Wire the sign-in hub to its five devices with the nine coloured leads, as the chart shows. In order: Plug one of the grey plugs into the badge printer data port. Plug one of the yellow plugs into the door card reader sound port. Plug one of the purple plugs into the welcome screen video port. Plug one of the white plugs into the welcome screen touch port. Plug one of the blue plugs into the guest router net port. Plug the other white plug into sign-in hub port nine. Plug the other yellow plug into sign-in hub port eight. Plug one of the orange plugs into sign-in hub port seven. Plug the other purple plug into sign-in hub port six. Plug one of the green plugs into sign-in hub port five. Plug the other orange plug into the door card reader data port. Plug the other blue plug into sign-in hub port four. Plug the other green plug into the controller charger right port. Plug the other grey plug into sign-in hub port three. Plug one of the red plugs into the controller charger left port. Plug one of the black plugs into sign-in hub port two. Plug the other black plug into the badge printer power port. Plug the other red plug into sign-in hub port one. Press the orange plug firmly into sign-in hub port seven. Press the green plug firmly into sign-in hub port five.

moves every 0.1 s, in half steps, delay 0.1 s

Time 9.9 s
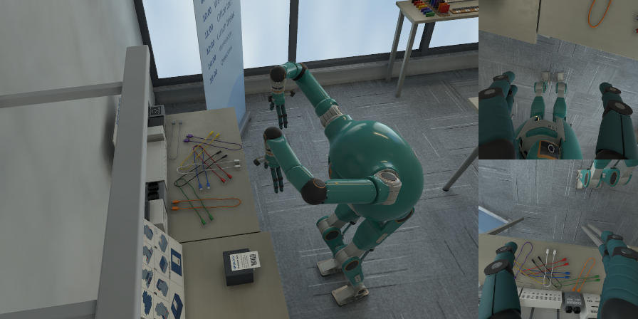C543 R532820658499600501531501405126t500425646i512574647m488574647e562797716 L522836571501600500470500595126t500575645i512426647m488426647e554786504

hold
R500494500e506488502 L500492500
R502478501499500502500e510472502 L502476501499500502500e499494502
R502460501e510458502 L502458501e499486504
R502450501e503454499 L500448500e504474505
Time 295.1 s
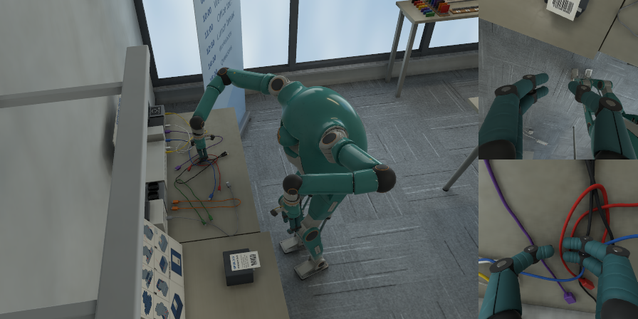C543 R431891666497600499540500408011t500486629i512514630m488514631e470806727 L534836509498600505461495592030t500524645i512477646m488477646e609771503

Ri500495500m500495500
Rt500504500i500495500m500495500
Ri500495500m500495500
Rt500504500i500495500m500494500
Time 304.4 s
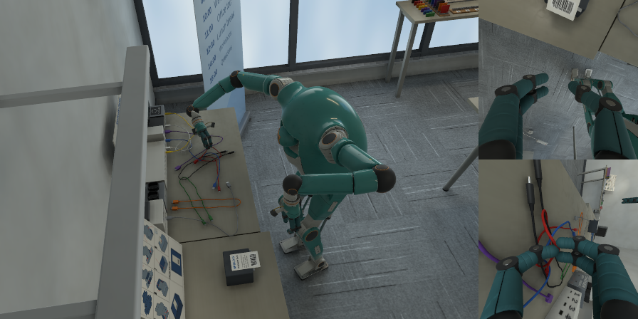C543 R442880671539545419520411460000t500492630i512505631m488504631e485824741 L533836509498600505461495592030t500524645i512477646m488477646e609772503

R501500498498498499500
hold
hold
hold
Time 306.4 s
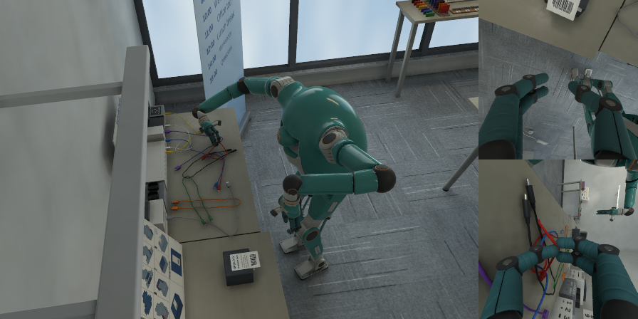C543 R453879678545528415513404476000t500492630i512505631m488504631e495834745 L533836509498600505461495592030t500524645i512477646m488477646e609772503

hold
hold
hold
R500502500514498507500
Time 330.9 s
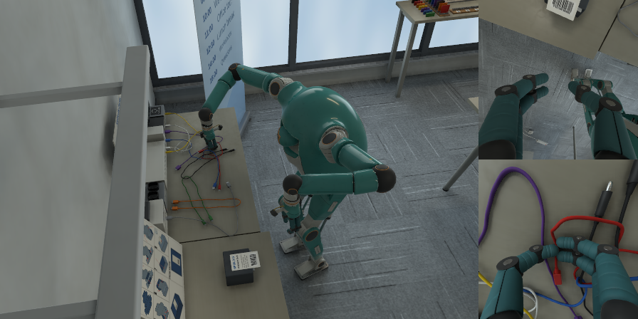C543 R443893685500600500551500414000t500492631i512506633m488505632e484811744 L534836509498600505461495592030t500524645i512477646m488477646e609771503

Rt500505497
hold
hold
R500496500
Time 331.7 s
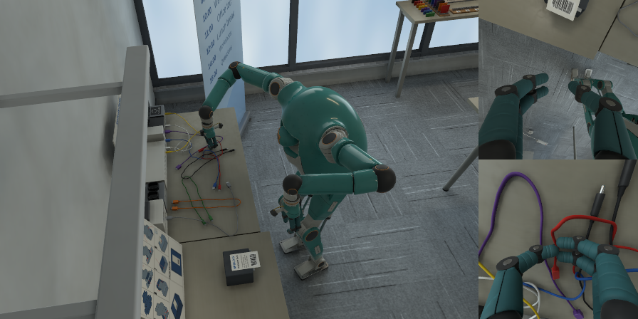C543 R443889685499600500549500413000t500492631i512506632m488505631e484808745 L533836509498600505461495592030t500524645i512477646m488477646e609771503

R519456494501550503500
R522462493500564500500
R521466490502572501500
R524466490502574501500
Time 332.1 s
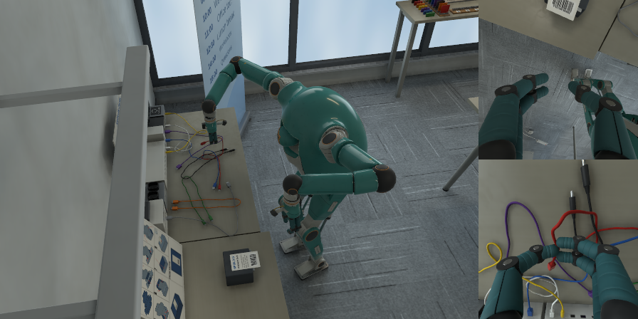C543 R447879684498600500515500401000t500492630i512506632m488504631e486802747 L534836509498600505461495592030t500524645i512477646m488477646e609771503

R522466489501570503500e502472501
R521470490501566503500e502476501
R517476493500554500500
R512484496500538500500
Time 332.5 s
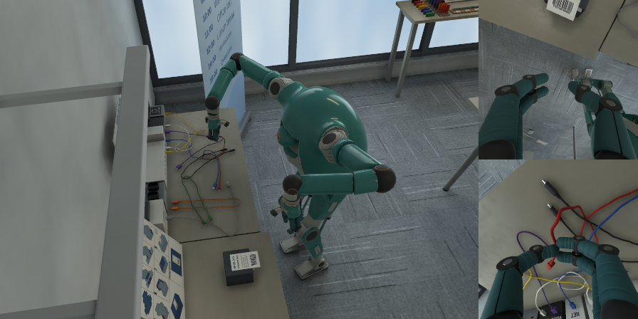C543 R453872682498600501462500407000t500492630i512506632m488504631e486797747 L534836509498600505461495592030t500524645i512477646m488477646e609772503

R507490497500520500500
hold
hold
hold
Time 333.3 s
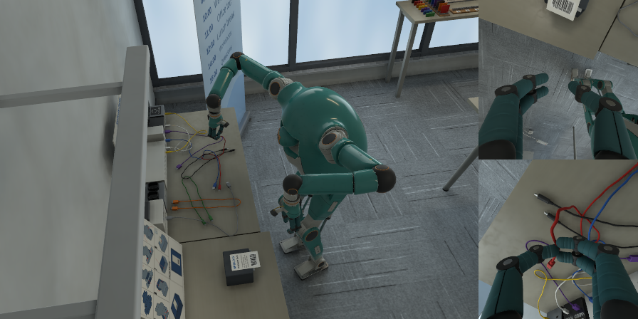C543 R455869680499600501441500419000t500492630i512506632m488504631e486797747 L534836509498600505461495592030t500524645i512477646m488477646e609772503

R513492460501578503500
R514494456501584503500
R513496453501588503500
R513500453501588503500
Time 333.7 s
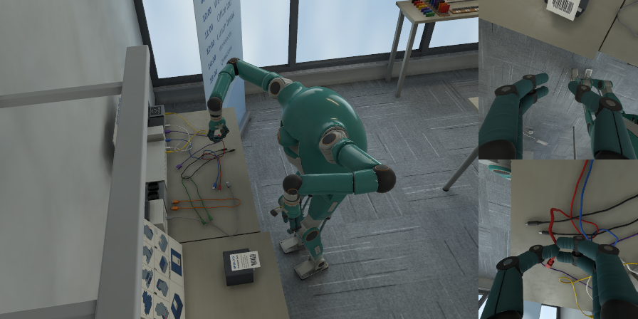C543 R457868672499600501407500462000t500492630i512505632m488504631e481803742 L534836509498600505461495592030t500524645i512477646m488477646e609772503

R514504451502588501500
R516512443502588501500
R514520434502588504500
R512526433502584504500
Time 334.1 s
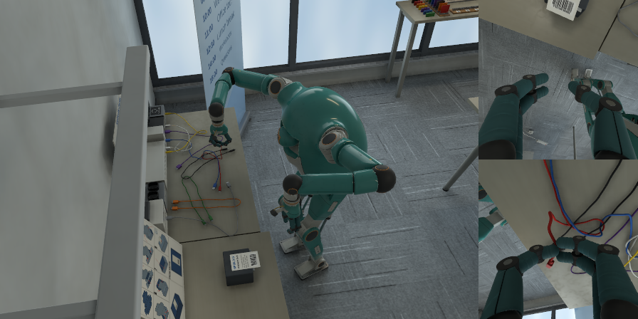C543 R460869660501600502404500528000t500492630i512505632m488504631e475813733 L534836509498600505461495592030t500524645i512477646m488477646e609772503

R513532436501578503500
R511540439499558502500e486544444
R511550439499538502500
R508558440499520502500
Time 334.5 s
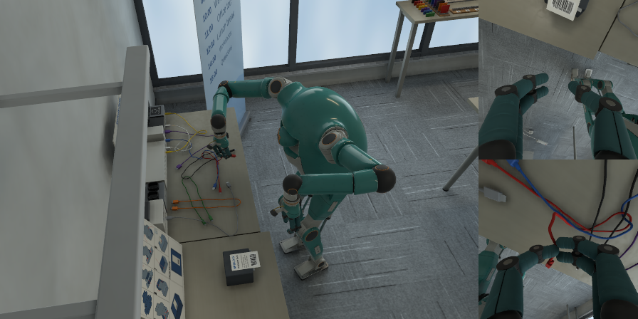C543 R463876646502600501433500574000t500492630i512505632m488504631e469824720 L533836509498600505461495592030t500524645i512477646m488477646e609772503

R508564442500510500500
R505552455
R504536469499502502500
R503518485
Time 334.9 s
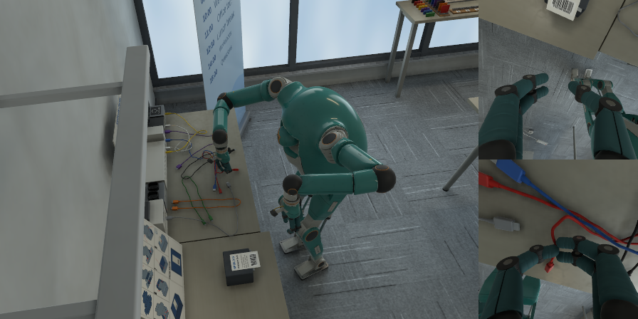C543 R464888634502600502441500581000t500493630i512505632m488504631e469834709 L533836509498600505461495592030t500524645i512477646m488477646e609772503

hold
hold
hold
R500500500
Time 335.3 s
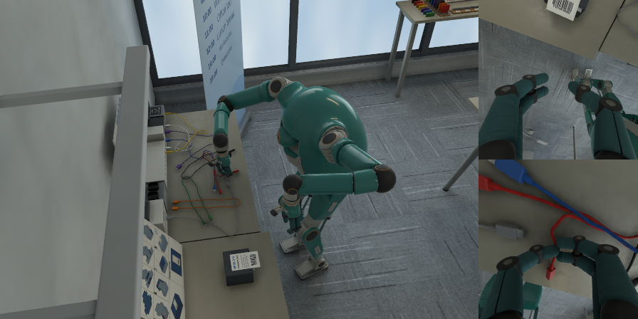C543 R465891632501600501441500581000t500493630i512505632m488504631e469836707 L534836509498600505461495592030t500524645i512477646m488477646e609772503

Rt500503498i500497498m500498499
Rt500498498i500502498m500504499
Rt500492499i500509499m500510500
Rt500490500i500511499m500512500
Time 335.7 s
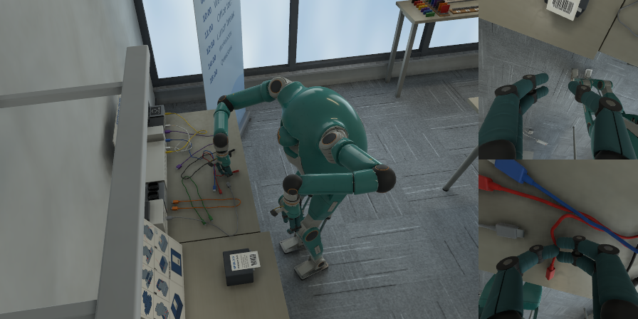C543 R465891632501600501441500581000t500492630i512506631m488505631e469836707 L534836509498600505461495592030t500524645i512477646m488477646e609772503

Rt500491501i500510500
Ri500505500
Rt500498500
hold
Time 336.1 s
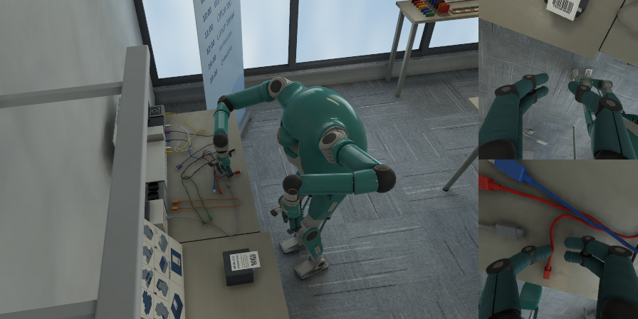C543 R465891632501600501441500581017t500482630i512517631m488516631e469836707 L534836509498600505461495592030t500524645i512477646m488477646e609772503

hold
hold
R500488500
R498462499
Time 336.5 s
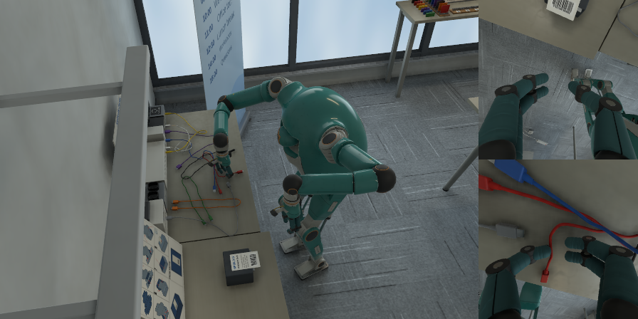C543 R465891632501600501441500581018t500481630i512517631m488517631e469836707 L534836509498600505461495592030t500524645i512477646m488477646e609772503

R494448491500494500500
R488456482500478500500
R483474471501460498500t500497500i500504500m500504500
R477488460499446497500
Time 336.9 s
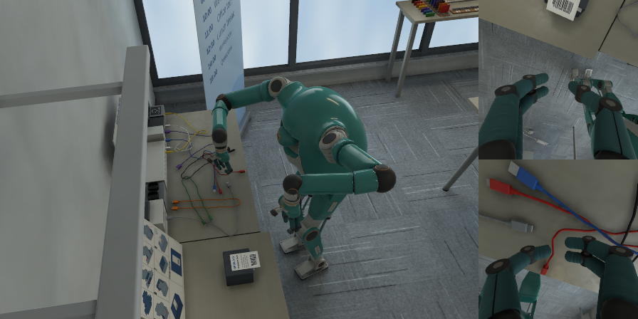C543 R464882630501600501435500576018t500481630i512517631m488517631e467832705 L534836509498600505461495592030t500524645i512477646m488477646e609772503

R471494453499434497500t500497500
R470496452498428499500m500502500e484478453
R471496453498430499500e486476454
R471496453498434499500
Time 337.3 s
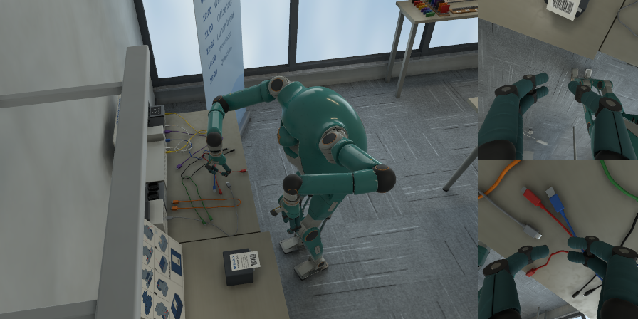C543 R458880621501600502408500539025t500478629i512521631m488520631e463828695 L533836509498600505461495592030t500524645i512477646m488477646e609772503

R475496458498444499500
R480498466500462500500
R485498475500476500500
hold
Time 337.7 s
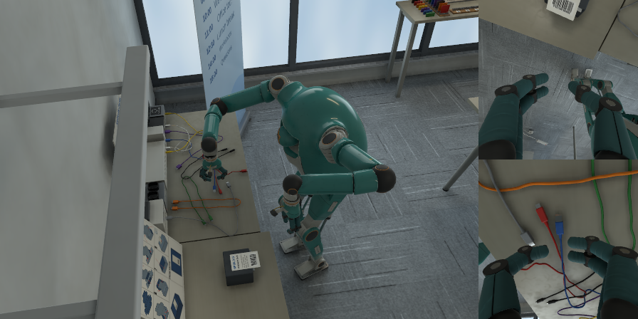C543 R452879612500600502400500499026t500478629i512521631m488521631e461825686 L533836509498600505461495592030t500524645i512477646m488477646e609772503

hold
R500500500
hold
hold
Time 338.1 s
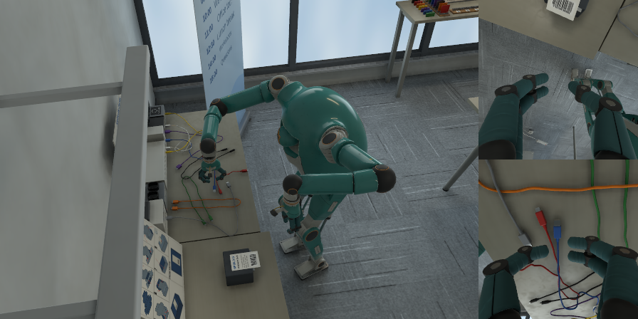C543 R451879610500600502400500494026t500478629i512521631m488521631e461824684 L534836509498600505461495592030t500524645i512477646m488477646e609772503

hold
R502520497498502499500t500502500i500499500m500499500
R505542493t500504499i500497499m500497499
R505552493497504501500t500502499i500499499m500499499
R503548495t500503499i500497499m500497499
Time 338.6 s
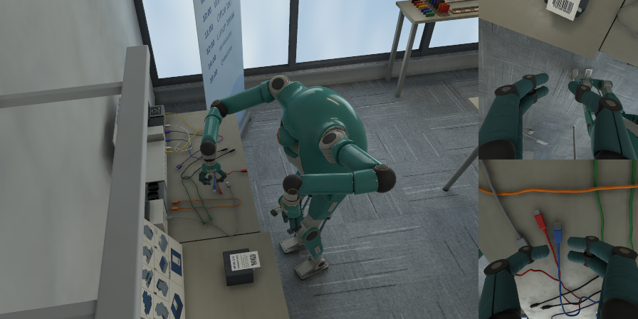C543 R452883610500600501400501495023t500480629i512520631m488520631e462827684 L534836509498600505461495592030t500524645i512477646m488477646e609772503

R504540498t500499501i500500501m500500501
R502528501t500499501i500500501m500500501
R500514500
hold
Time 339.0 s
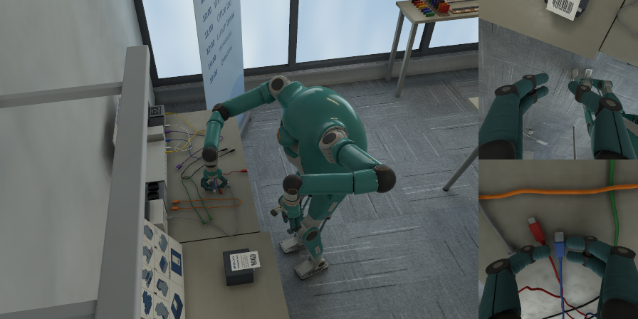C543 R452892609500600500400500496021t500481629i512519631m488519631e464831684 L534836509498600505461495592030t500524645i512477646m488477646e609772503

hold
Rt500503501i500496500m500496500
R500502500t500504501i500495500m500495500
Ri500495500m500495500
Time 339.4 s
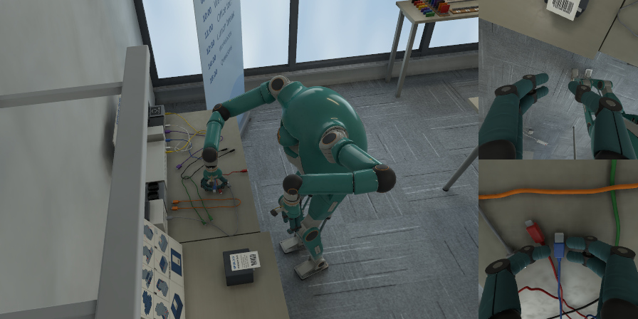C543 R452892609500600500400500496020t500481629i512518631m488518631e464831684 L534836509498600505461495592030t500524645i512477646m488477646e609772503

Rt500503500i500495500m500495500
Rt500498500i500499500m500495500
Rt500499499i500499499m500499499
Rt500503498i500496498m500497498
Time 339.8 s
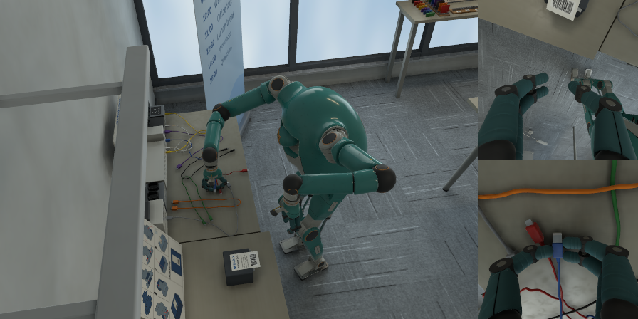C543 R452892609500600500400500496012t500484630i512514631m488513631e464832684 L534836509498600505461495592030t500524645i512477646m488477646e609772503

Rt500507497i500494497m500496497
Rt500508496i500494497m500494497
hold
Ri500494498
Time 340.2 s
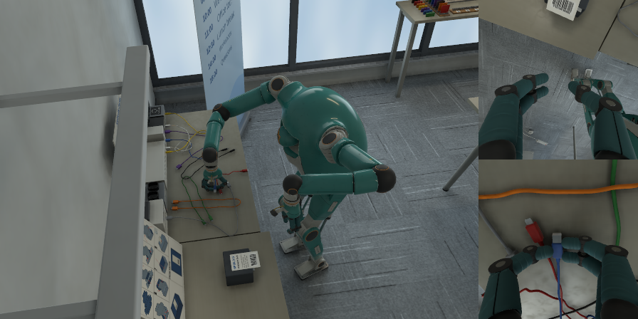C543 R452892609500600500400500496010t500485629i512512630m488512630e464832684 L534836509498600505461495592030t500524645i512477646m488477646e609772503

hold
hold
Ri500494497
hold
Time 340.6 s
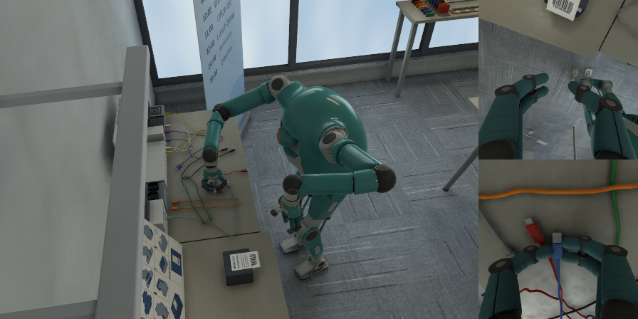C543 R452892609500600500400500496010t500485629i512512631m488512630e464832684 L534836509498600505461495592030t500524645i512477646m488477646e609772503

hold
R503474507500498500500
R507446517498494499500
R514424532491480499500e487462554
R525416549483466496500e490456581
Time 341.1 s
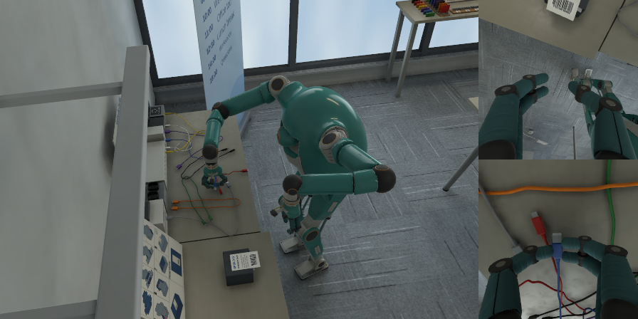C543 R453887611500600500400500494010t500485629i512512630m488512630e463829686 L533836509498600505461495592030t500524645i512477646m488477646e609772503

R528414561479456492500
R529418571479450492500
R528424575481448489500
R527426580485446487500
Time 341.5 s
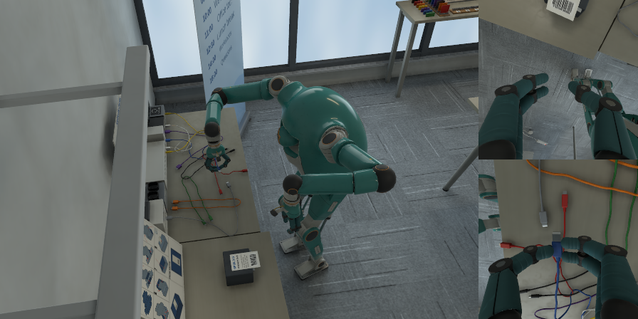C543 R459868623505599486407499464010t500485629i512512630m488512630e463820706 L534836509498600505461495592030t500524645i512477646m488477646e609771503

R526430581485444487500
R524434585486444485500
R520440590489440485500
R515448593493434485500
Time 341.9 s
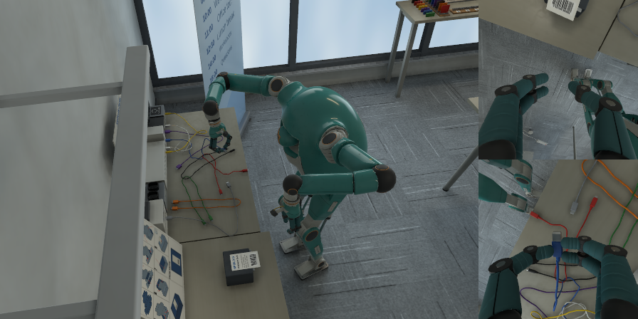C543 R465853641519596480429499430010t500485629i512512630m488512630e469810726 L534836509498600505461494592030t500524645i512477646m488477646e609772503

R508460598497428491500
R502470596499422494500
R498482598499418494500
R496496600501418496500e529458532
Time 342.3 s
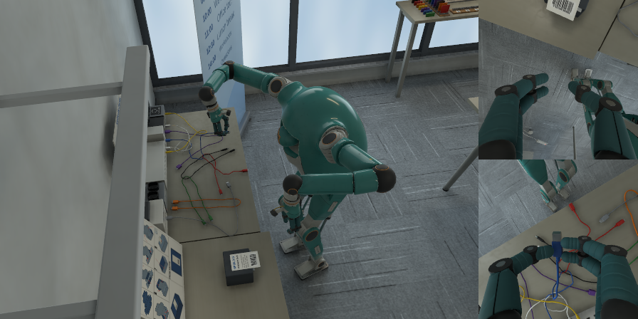C543 R468844662532594491474499403010t500485629i512512630m488512630e476802737 L534836509498600505461495592030t500524645i512477646m488477646e609772503

R498510601500422500500e540446540
R500522602499426504500
R504540600497430508500
R503550594493436510500
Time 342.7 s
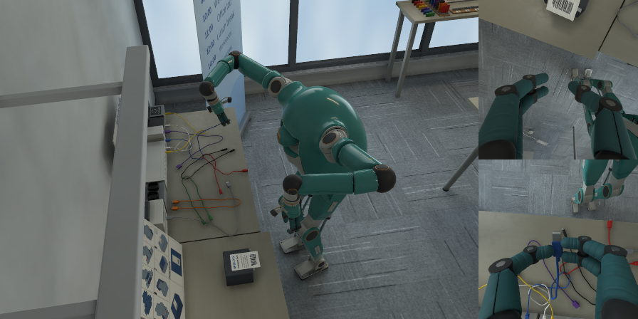C543 R467846685530595510532500405009t500485629i512512630m488512630e485792745 L533836509498600505461495592030t500524645i512477646m488477646e609771503

R503560590489440512500
R504568586488442511500
R503574580485446511500
R504580576482452512500
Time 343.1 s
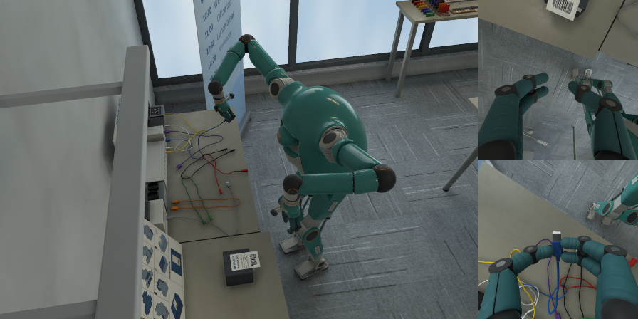C543 R468860705515598515571500430009t500485629i512511630m488511630e500772750 L534836509498600505461495592030t500524645i512477646m488477646e609771503

R505586567482460512500
R504590557480466511500
R504584544484476509500
R503574531489484505500
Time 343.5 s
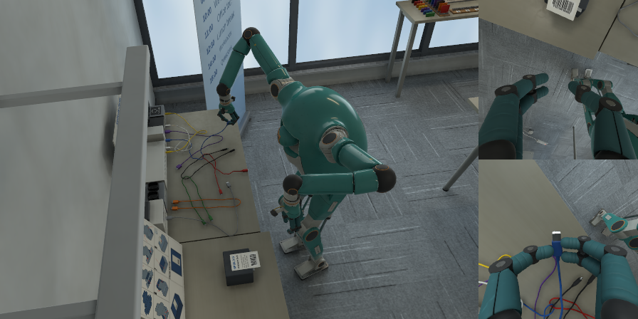C543 R468879719503600505590499456009t500485629i512511630m488511630e505764749 L534836509498600505461495592030t500524645i512477646m488477646e609771503

R501556516
R500536507499498502500
R501518503
hold
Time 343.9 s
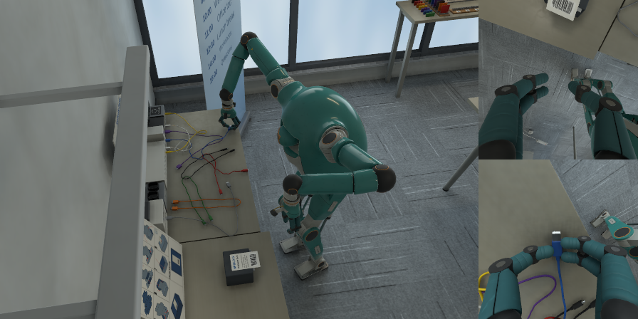C543 R469891724501600500593500463009t500485629i512511630m488511630e502772751 L533836509498600505461495592030t500524645i512477646m488477646e609771503

hold
hold
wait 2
R497498501
hold
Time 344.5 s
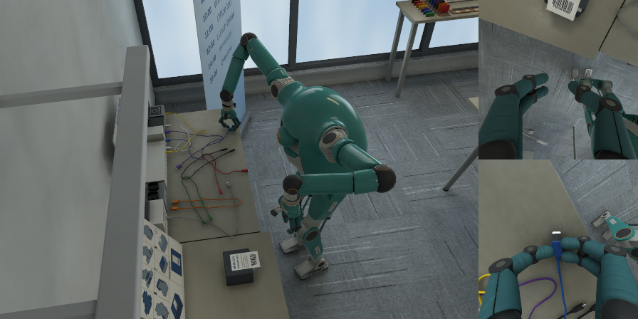C543 R469892724500600500593500462009t500485629i512511630m488511630e502772752 L534836509498600505461495592030t500524645i512477646m488477646e609771503

hold
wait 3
R490498500500498500500
R481498504500496500500
R481502504500494500500
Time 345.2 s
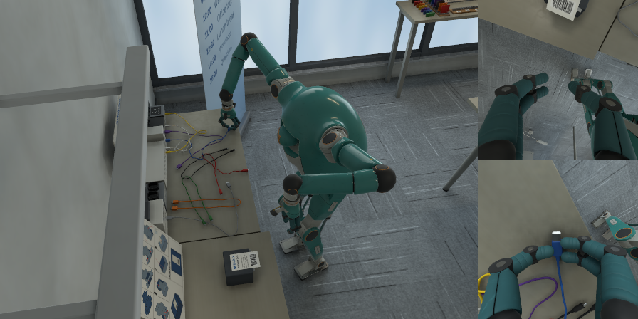C543 R468892724500600500593500463009t500485629i512511630m488511630e502772752 L534836509498600505461495592030t500524645i512477646m488477646e609771503

R485508504t500505497i500496498m500496498
R492508502t500502499i500499499m500499499
Rt500499500i500501500m500501500
Rt500497500i500502500m500502500
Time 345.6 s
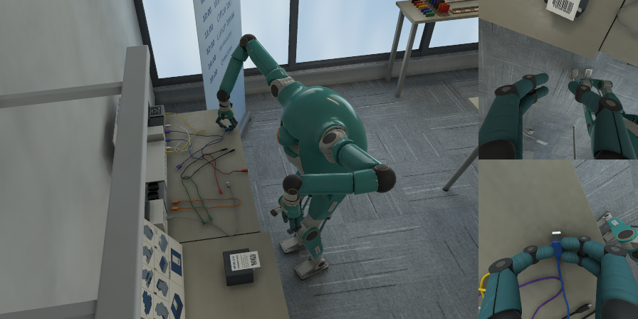C543 R464892725500600500594500465009t500486628i512512630m488512630e501775752 L534836509498600505461495592030t500524645i512477646m488477646e609771503

Rt500496500i500504500m500504500
Rt500495500i500505500m500505500
Rt500495500i500507500m500507500
Rt500496501
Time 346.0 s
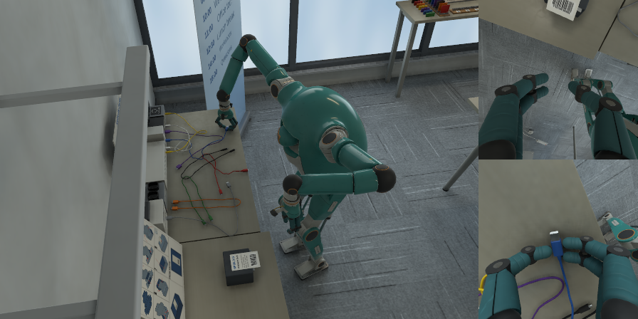C543 R464893725500600500594500465016t500482628i512515630m488515630e501775752 L533836509498600505461495592030t500524645i512477646m488477646e609771503

hold
Rm500502501
hold
Ri500501500
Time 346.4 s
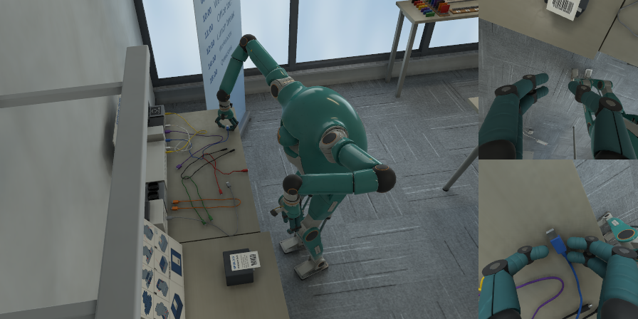C543 R464893725500600500594500465025t500478629i512520630m488520630e501775752 L534836509498600505461495592030t500524645i512477646m488477646e609771503

R500494500
R499470497
R500448490500504500500
R497448466500520500500
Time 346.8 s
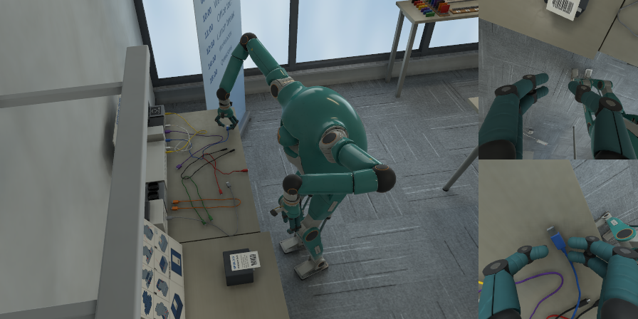C543 R464888724500600500594500465026t500478629i512521630m488521631e502772751 L533836509498600505461495592030t500524645i512477646m488477646e609771503

R495458438499538502500t500501500
R494476418499554502500t500503499i500499500m500498499
R493492405501566503500t500502500i500498500m500498500
R490498398501574503500t500502499m500498499
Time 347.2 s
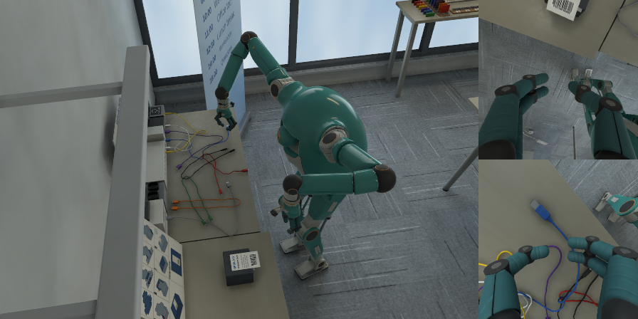C543 R463880710499600499578500437024t500479629i512521630m488520631e502770751 L534836509498600505461495592030t500524645i512477646m488477646e609771503

R490498398501572503500t500504498i500496499m500496498
R492498409501560503500t500501500i500499500m500499500
R494498421501548503500t500502499i500498499m500497499
R495498441501532503500t500498502i500501501m500502501
